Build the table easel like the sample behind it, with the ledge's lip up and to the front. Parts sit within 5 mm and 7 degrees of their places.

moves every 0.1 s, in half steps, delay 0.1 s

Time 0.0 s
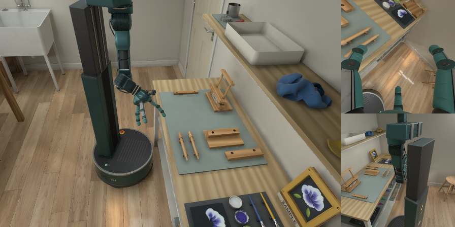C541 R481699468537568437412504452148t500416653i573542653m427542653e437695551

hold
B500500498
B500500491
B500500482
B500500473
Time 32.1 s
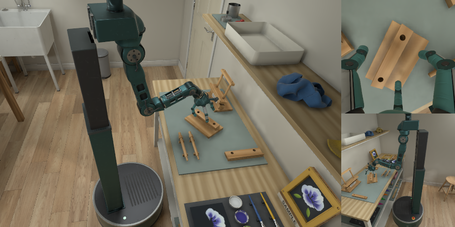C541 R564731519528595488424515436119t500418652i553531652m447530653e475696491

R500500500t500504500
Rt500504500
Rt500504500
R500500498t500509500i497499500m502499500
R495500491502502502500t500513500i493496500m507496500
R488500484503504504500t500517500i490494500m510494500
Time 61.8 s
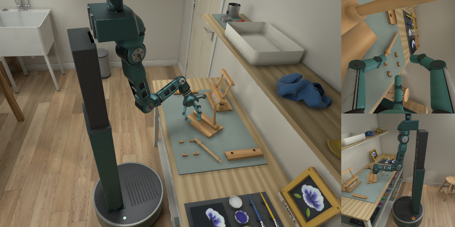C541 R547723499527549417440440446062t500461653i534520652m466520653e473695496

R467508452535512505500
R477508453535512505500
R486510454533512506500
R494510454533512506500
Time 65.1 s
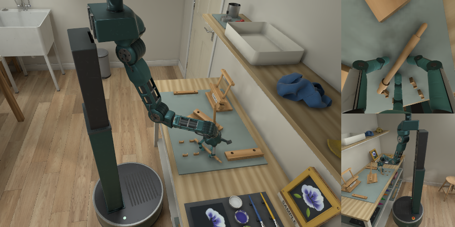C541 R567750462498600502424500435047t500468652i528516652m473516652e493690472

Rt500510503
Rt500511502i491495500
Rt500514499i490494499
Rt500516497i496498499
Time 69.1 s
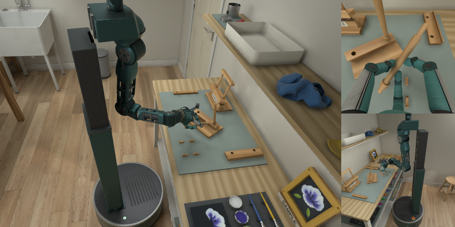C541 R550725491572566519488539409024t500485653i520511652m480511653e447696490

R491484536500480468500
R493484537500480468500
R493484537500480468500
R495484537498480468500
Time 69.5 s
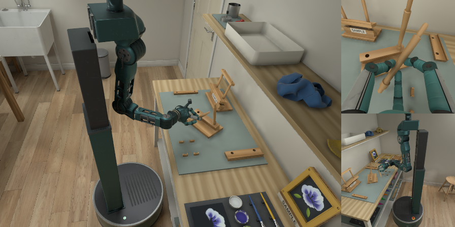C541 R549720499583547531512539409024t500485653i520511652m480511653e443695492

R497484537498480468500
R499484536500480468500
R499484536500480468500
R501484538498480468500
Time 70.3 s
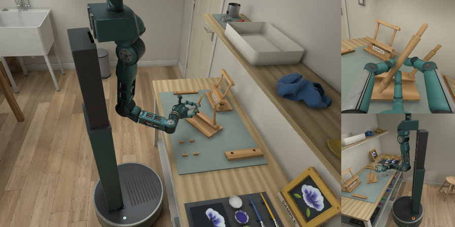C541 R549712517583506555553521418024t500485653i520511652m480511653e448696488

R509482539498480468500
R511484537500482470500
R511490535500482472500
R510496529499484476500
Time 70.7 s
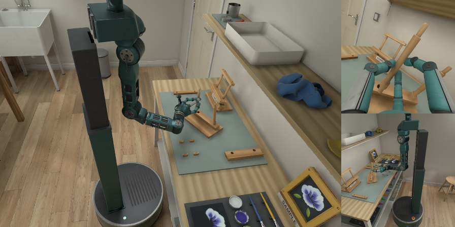C541 R551708526574487567567506426024t500485653i520511652m480511653e456697485

R511510521498490484500
R508520513
R503516506500498498500
hold
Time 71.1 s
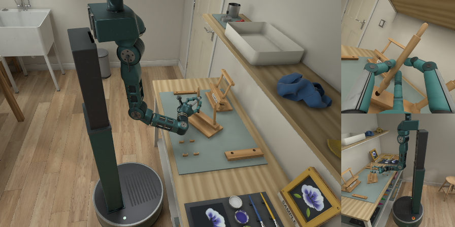C541 R552710530568481571572498431024t500485653i520511652m480511653e465697484

R500500500
hold
hold
R500506500
R500510502
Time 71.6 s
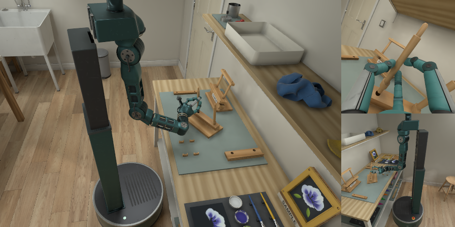C541 R552710530567480571573498431024t500485653i520511652m480511653e465697484

R500512502
R502512502498500502500
R502512502
R503514504500500500500
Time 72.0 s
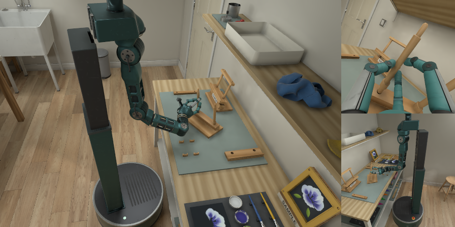C541 R552713530567481572573498431024t500485653i520511652m480511653e466697484

R503522504
R505526503
R505524503
R503520504
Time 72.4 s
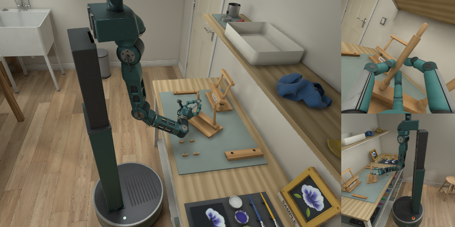C541 R553717531567481571573498431024t500485653i520511652m480511653e469697483

R502512502
hold
hold
Rt500502500i499499501m501500500
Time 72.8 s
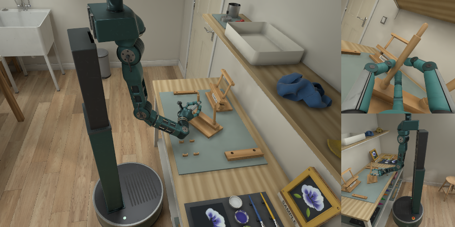C541 R554720531567481572573498431024t500485653i520512652m480511653e471696483

R500500500t500501500i499500500
Rt500500499i501500500m499500500
Rt500500499m499501500
Rt500500499i502501500m498501500
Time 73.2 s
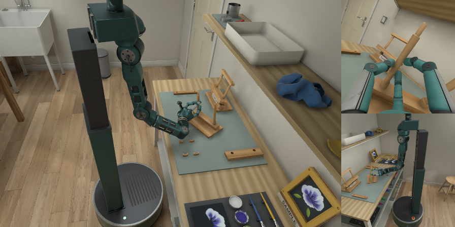C541 R554720531567481571573498431026t500482655i520511652m480512653e471696483

Rt500499499i503502500m497502500
Rt500495499i506504500m495503500
R498500498t500485498i511506500m489506499
R488502489t500481499i514508500m486508499
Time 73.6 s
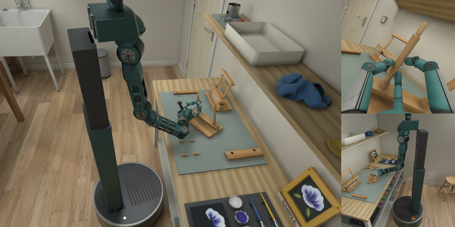C541 R553720531567481572573498431032t500480653i523513652m477513653e471696483

R479504479t500481499i516509500m485509499
R476506473t500483500i516509500m485509500
R478506475t500484500i517510500m485509500
R486504486t500483500i517510500m484509500
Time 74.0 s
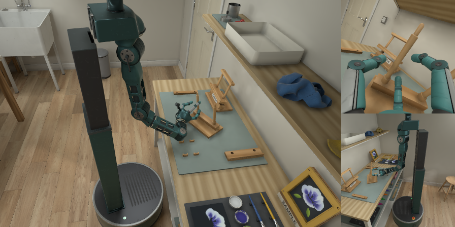C541 R550721527567481571573498431071t500458652i540523652m461522652e468697483

Rt500485500i513508500m487507500
Ri507504500m493504500
Rt500496500i501501500m499501500
Ri498499500
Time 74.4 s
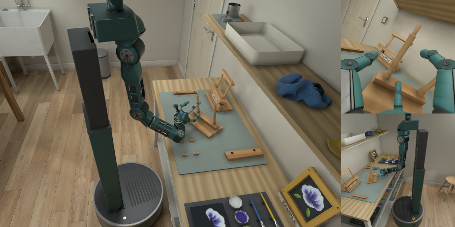C541 R548721526567481572573498431109t500440652i556532653m446531652e467697483

Ri497498500
R502498500e494508501
Re490516501
Re486522502
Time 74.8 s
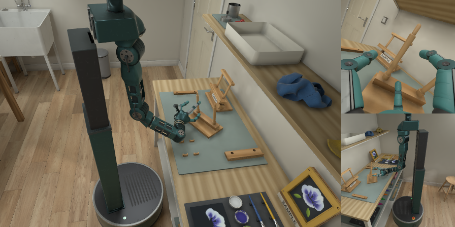C541 R548721525567481571573498431107t500439652i554531653m446531652e467698483

Re484526502
Re482530504
Re482532504
Re482536502
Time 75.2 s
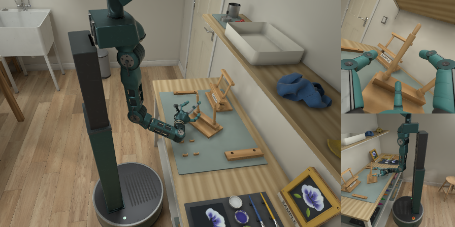C541 R548721526567481571572498431107t500439652i554531653m446531652e464703484

Re482540502
R500498500e484542502
Re486542502
Re488542502
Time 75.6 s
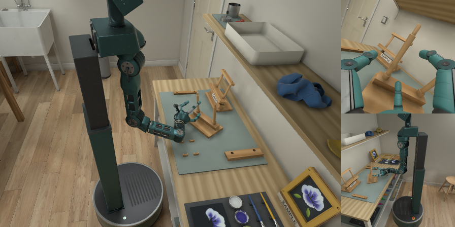C541 R548721526567481572573498431107t500439652i554531653m446531652e460712484

Re490542501
Re492542501
Re494540501
Re494536501
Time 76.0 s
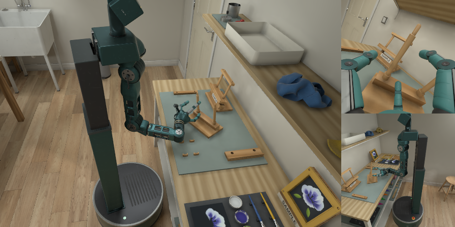C541 R548721526567481572573498431107t500439652i554531653m446531652e458721485

Re496532501
R500502500e498530500
Re498526500
Re498520500
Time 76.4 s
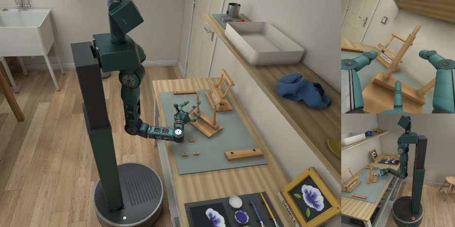C541 R548721526567481572573498431107t500439652i554531653m446531652e457729485

hold
Re498510500
hold
hold
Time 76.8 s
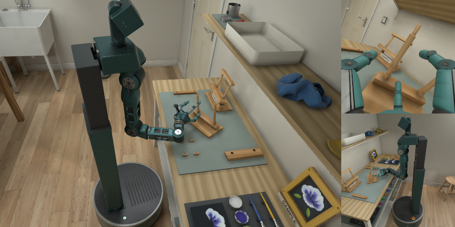C541 R548721526567481571572498431107t500439652i554531653m446531652e457732485

hold
hold
R499502494495502493500
R500504488488504486500
R502504484486504484500
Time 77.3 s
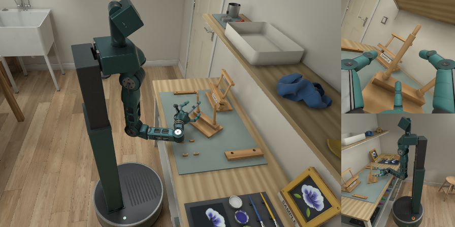C541 R548721525567481571572495431107t500439652i554531653m446531652e457732485

R502502484488504484500
R502502484488504484500
R502502484485504482500
R501502480481504476500
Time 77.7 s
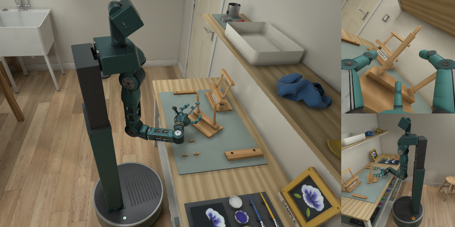C541 R548722521567479571568480430107t500439652i554531653m446531652e458732485

R503504475478506473500
R504506473476506473500
R505504475476504473500
R507504475476504471500
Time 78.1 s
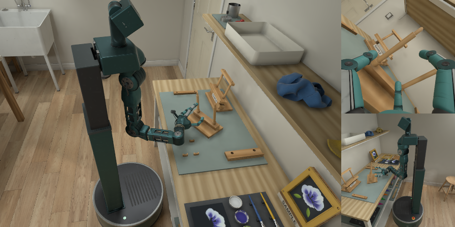C541 R549723516566478572559456433107t500439652i554531653m446531652e459732484

R506504473476504471500
R506504473476502473500
R509504475476502473500
R511504474474500473500
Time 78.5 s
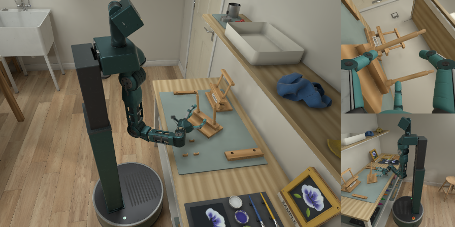C541 R550724511563477574547435440107t500439652i554531653m446531652e462732483

R513504476474498473500
R515502476474498473500
R515502474474498475500
R515502474474496475500
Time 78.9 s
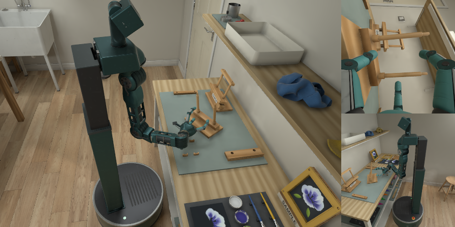C541 R553724505557480580530415457107t500439652i554531653m446531652e467732481

R515504476472494476500
R517504475472494476500
R519502475472494476500
R519502477473492477500
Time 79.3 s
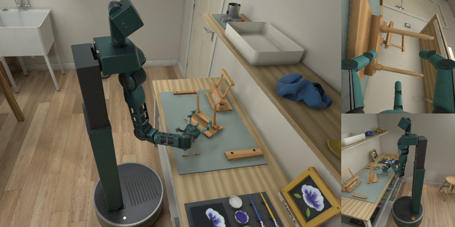C541 R556725500550487585514404477107t500439652i554531653m446531652e473731477

R519502477473490477500
R521502477473490477500
R521502477471490480500
R523500477471490480500
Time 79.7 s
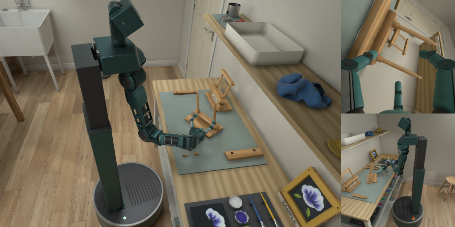C541 R560726495542497591497400498107t500439652i554531653m446531652e480729473

R523500477471488480500
R523502479471488480500
R525502478471488482500
R527500478471488482500
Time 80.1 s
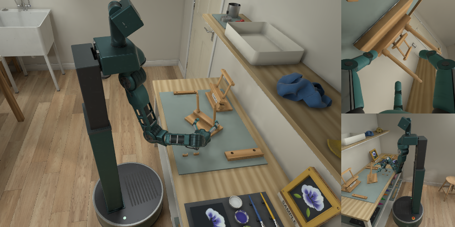C541 R565727490535511593480404519107t500439652i554531653m446531652e487726469

R527500478469486482500
R527502478470486484500
R527502478470486484500
R528500480470486486500
